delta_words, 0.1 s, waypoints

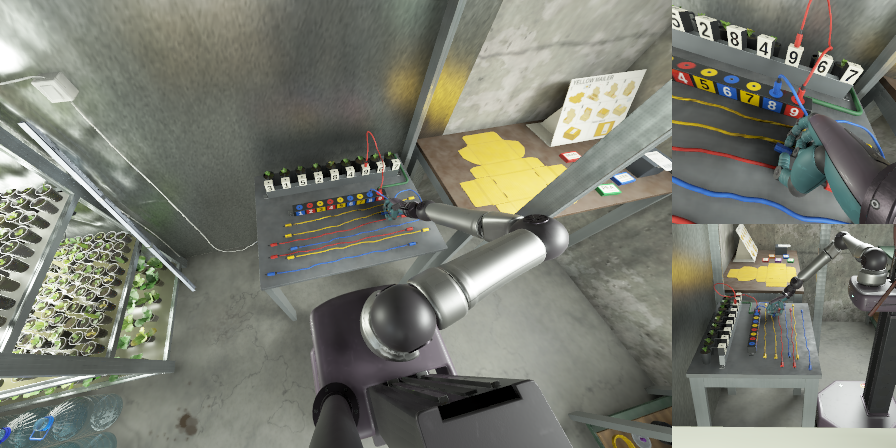R 219 858 579, -38 92 -4, -12 -1 99, 0, tips 18 39 103, 18 64 104, 6 43 71, -10 40 63, -21 39 56. Base. Head -12 58. Camera 854, 0 85 53, 100 0 0

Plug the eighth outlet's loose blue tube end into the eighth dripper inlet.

R down 6 near 4 tipnear 1 ccw 1 open 2t499496503i499504503m500500503r500500504l500500504 B500500500 E501499
